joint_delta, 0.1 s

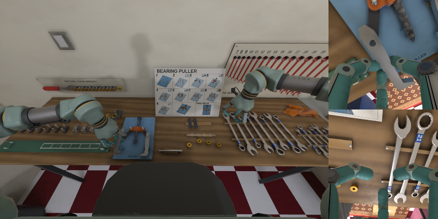R joints 110 57 -122 97 -107 87 -55, 505 -374 101, 0 0 -100, -40 -92 0, 35, tips 0 -26 133, 22 13 133, -22 13 133. L joints 83 60 -92 131 -127 95 -47, 384 233 67, 2 -12 -99, -1 -99 12, 16, tips 0 22 146, 9 -9 143, -9 -9 143. Torso joints 331. Base. Head 0 46. Camera 121 0 567, 69 0 -73, 0 -100 0

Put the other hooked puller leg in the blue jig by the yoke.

R500500500500500500500501t500500500i501500500m500500500 L485501497494492485501485t500490496i496506497m505507496 B500500500
